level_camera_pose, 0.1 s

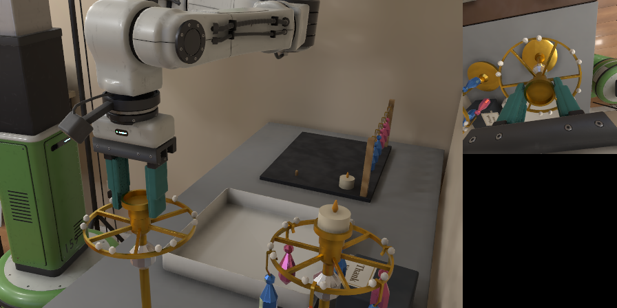R -120 306 555, 0 100 0, -92 0 40, 46. Base. Camera 1367, 1 39 92, 100 -1 0
R470576389500600500408500540046 B500500500

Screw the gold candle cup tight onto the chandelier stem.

R470576389500600500408500540056
